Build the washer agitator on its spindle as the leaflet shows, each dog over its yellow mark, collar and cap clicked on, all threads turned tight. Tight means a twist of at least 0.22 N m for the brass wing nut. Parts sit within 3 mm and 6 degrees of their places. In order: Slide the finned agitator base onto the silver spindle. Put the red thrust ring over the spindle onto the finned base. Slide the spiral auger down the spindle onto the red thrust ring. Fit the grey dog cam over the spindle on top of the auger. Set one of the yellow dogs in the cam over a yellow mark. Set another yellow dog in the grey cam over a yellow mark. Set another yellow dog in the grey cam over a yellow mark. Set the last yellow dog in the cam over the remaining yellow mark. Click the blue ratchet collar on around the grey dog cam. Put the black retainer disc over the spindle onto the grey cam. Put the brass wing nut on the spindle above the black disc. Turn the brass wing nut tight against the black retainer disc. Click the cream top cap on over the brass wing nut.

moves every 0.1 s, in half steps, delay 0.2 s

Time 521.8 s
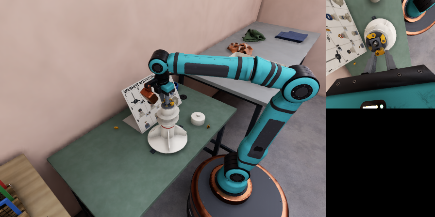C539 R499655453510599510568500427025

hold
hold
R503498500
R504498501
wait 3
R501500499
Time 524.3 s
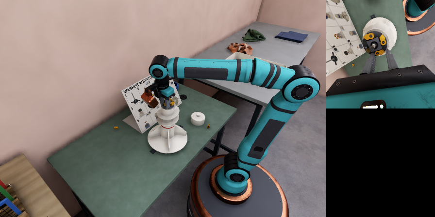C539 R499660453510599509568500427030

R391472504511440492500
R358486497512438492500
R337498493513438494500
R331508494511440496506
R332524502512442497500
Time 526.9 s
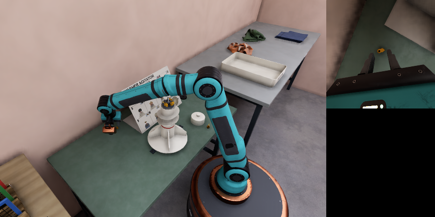C539 R420721481500595531600500500036

R502540502
R502524500
R502510500500500500497
hold
R502498500500500500497
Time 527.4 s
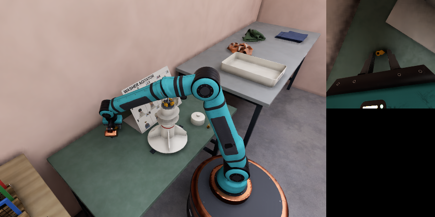C539 R420729481499595531600500504036

hold
R502498500500500500497
hold
R502496502500500502497
hold
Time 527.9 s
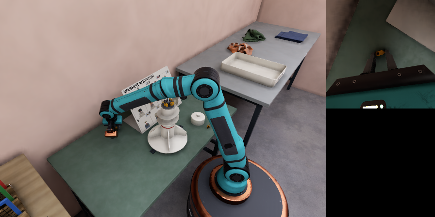C539 R420730481499595531600500504027

R502496500500500500497
hold
R502492500
R504472498
R508446492
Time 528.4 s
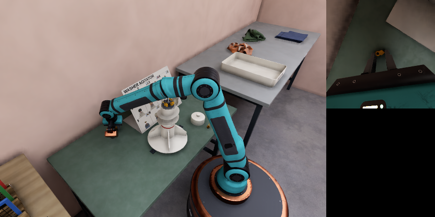C539 R420730481499595531600500504025

R517416471500504502500
R530394451500510502500
R544376435500522500500
R559364433500534500500
R577366447500558500500
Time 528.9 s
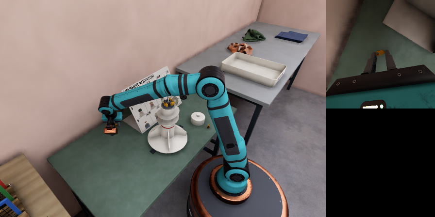C539 R422718477499595531600500502025

R593374461500578500500
R602392480500594500500
R604406491499602498500
R602416498499606498500
R600418499499606498500
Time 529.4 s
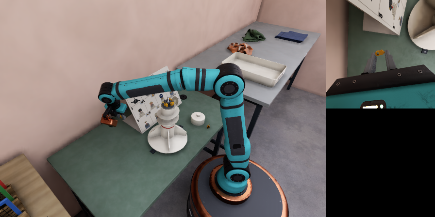C539 R438691466512595529591501459025

R598418498500604500500
R599418498500604500500
R597420495498604499500
R595420498499604497500
R593420497500604498500
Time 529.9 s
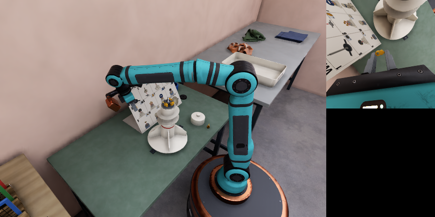C539 R460673465528595511536500407025

R592420496500604498500
R592418496500604500500
R592424496500600500500
R596448494500578500500
R595480493499554498500
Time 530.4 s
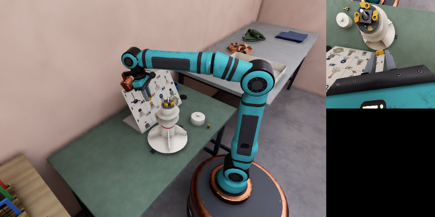C539 R478658465529595490466500406025

R573514494499528498500
R540534498
R513532498
hold
hold
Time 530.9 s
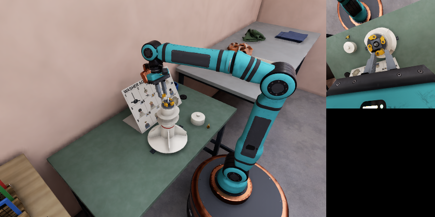C539 R496653464521595477427500432025

hold
hold
R501500499
R501502499501498501500
R501508499
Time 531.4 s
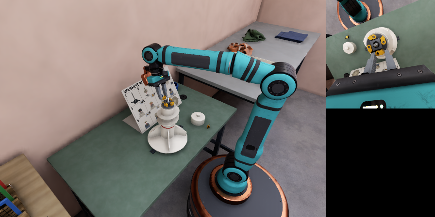C539 R497655464521595477427500432025

R501512499
R501514499500500500500
R503516497
R503516497
R504514498
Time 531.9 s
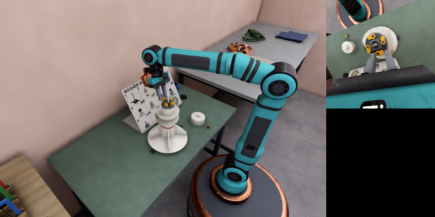C539 R496658463521595478427500431025

R503508500
hold
hold
hold
R501498499500500500505
hold
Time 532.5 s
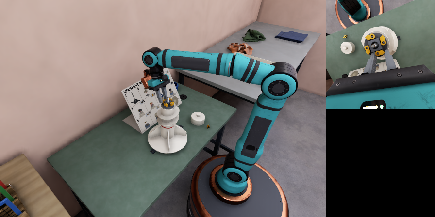C539 R497660463521595477427500431025

hold
hold
R503488500
R503468500
R503454500
R501448499
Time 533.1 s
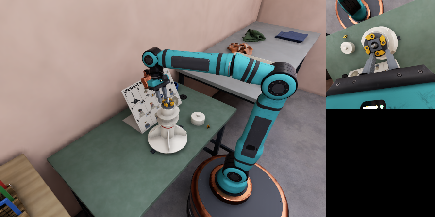C539 R497660463521595477427500431030

R501460499
R501474499
hold
hold
hold
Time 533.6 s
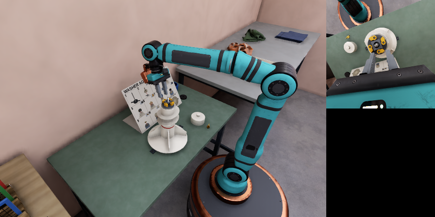C539 R497651463521595478427500431030

R505488518500504500500
R506476541501510501500
R511462576501518501500
R517460604503526503500
R525470631503536503500
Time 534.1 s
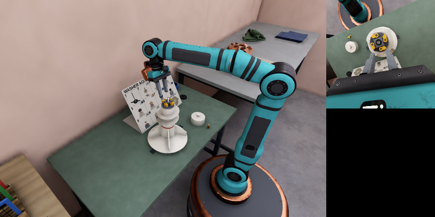C539 R497649467520595477425500434030

R531484649506546502540
R536500659506554502540
R540512663508560502540
R543520663508562502540
R543522664508562501528
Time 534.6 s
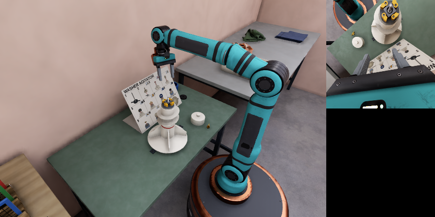C539 R502645497511596475408500460075

R543522663508562500500
R543522664510562500500
R543522664510562499500
R543522663510562498500
R542524664508560497500
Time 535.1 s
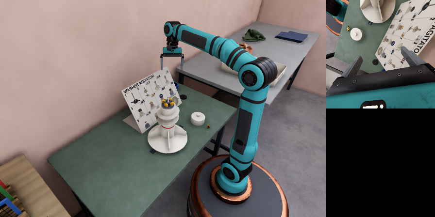C539 R511650532498597478400500506110

R542528663507560496500
R538542660507558496500
R531560651507554497500
R521586638507546496500
R511610620505536497500
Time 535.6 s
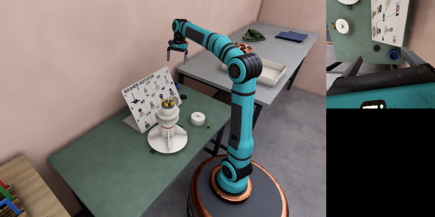C539 R520656568492598485413500549110

R500632596505524497500
R489646576503514498500
R481654555
R479656545
R480644537
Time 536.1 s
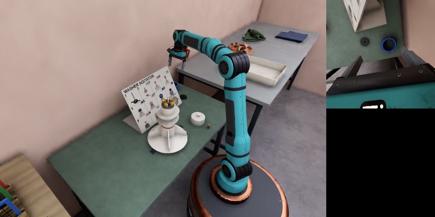C539 R521682591491599489425501567110

R483626532
R488598519
R492570510
R499538501
hold
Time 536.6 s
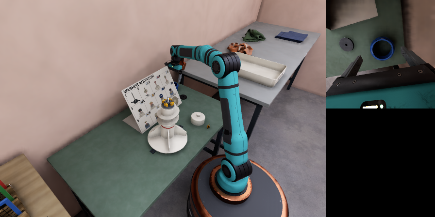C539 R517711599491599489426501567110

hold
R499498499
hold
hold
hold
R500496497
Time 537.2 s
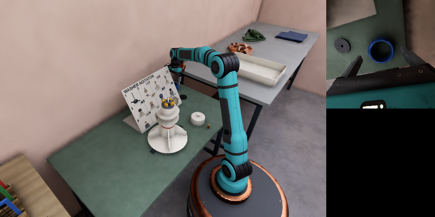C539 R517715599491599489426500567110

hold
R499496496
hold
R500496497
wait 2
R501516499
R503536500
R503556500
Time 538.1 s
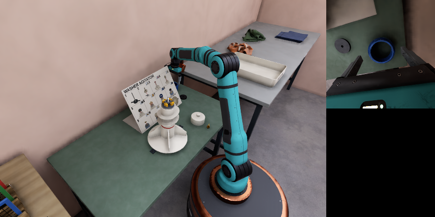C539 R517715599491599489426500567110

R501562499
R500554497
R500542497
R500524497
R501510499501502501460
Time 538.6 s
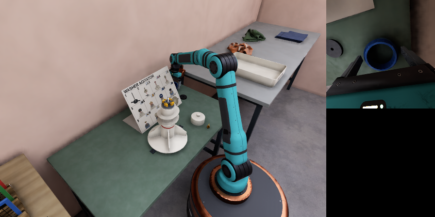C539 R517726599491599489426500567110

R501500499501502501460
R501498499500500500460
R500496497500500500490
R500492497500500500490
R503474494500500500490
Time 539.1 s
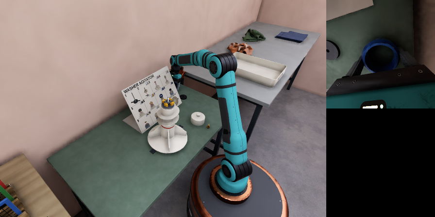C539 R517729599491599490426500567091

R509452489
R527426470
R548410448
R567396428
R578390416
